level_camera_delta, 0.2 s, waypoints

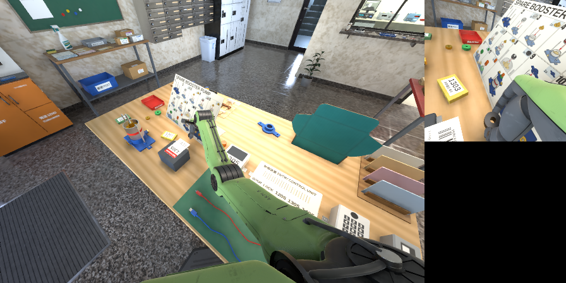R -121 571 567, -30 95 -9, -12 5 99, 14, tips 15 27 124, 15 66 125, 7 45 63, -10 43 56. Base. Head -8 48. Camera 653, 0 74 67, 100 0 0

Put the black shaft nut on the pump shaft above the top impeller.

R507461507500502500486t501516496i502485496m500500500r500500500 B500500500 E499501
